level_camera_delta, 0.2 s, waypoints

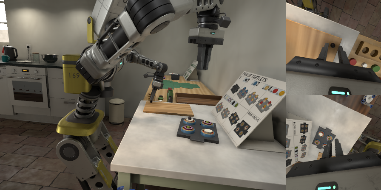R 207 49 623, 0 100 0, -90 0 -44, 12. L 75 315 1162, -24 97 0, 1 0 100, 31. Base. Camera 362, 1 25 97, 100 -5 0

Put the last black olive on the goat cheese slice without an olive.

R500500500 L499511500 B500500500
